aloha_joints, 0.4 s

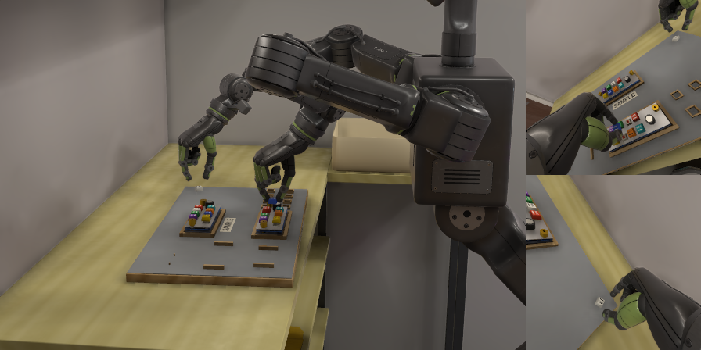R joints 109 50 -124 86 103 -34 2, 586 -262 55, 0 0 -100, 87 49 0, 14, tips 15 26 125, 15 67 125, 6 44 74, -10 40 66, -22 39 59. L joints 112 15 -107 128 66 -87 123, 373 10 89, 1 -1 -100, -99 -11 -1, 3, tips 15 -35 124, 16 -60 125, 7 -45 64, -10 -42 58, -21 -41 52. Torso joints 341. Base. Camera 174 1693 581, 13 -96 -26, -99 -13 0
[1.950, 0.258, -1.873, 2.241, 1.158, -1.512, 2.142, 0.03, 0.015, -0.035, 0.124, 0.016, -0.060, 0.125, 0.007, -0.045, 0.064, -0.010, -0.042, 0.058, -0.021, -0.041, 0.052, 1.902, 0.872, -2.169, 1.508, 1.795, -0.600, 0.029, 0.15, 0.015, 0.026, 0.125, 0.015, 0.067, 0.125, 0.006, 0.044, 0.074, -0.010, 0.040, 0.066, -0.022, 0.039, 0.059, 0.341, 0.000, 0.000, 0.000]

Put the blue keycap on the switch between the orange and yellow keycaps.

[1.909, 0.170, -1.868, 2.188, 1.263, -1.659, 2.390, 0.00, 0.016, -0.041, 0.122, 0.017, -0.054, 0.123, 0.007, -0.045, 0.064, -0.011, -0.042, 0.057, -0.021, -0.041, 0.052, 1.902, 0.871, -2.170, 1.508, 1.794, -0.600, 0.031, 0.15, 0.015, 0.026, 0.125, 0.016, 0.068, 0.125, 0.007, 0.044, 0.073, -0.010, 0.040, 0.066, -0.022, 0.039, 0.060, 0.341, 0.000, 0.000, 0.000]
